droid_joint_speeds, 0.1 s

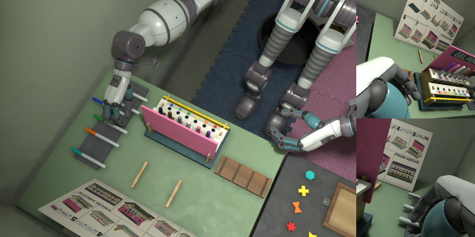R joints 15 19 13 101 46 -51 -14, 674 -375 40, 32 27 -91, 94 2 34, 23, tips 21 36 153, 30 79 154, 5 79 154. L joints 0 21 0 133 57 -70 49, 442 86 163, -12 -88 -47, -95 -3 31, 40, tips 21 -28 153, 30 -88 155, 6 -88 154. Torso joints 525. Camera 927 46 1147, -30 -22 -93, -57 82 -1

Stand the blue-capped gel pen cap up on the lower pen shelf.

[0.05, 0.10, 0.02, 0.07, -0.05, -0.18, 0.11, 0.81, 0.000, 0.000, 0.000, 0.000, 0.000, 0.000, 0.000, 0.000, 0.000, 0.00, 0.00, 0.00, 0.00, 0.00, 0.00, 0.00, 0.66, 0.000, 0.000, 0.000, 0.000, 0.000, 0.000, 0.000, 0.000, 0.000, 0.000]
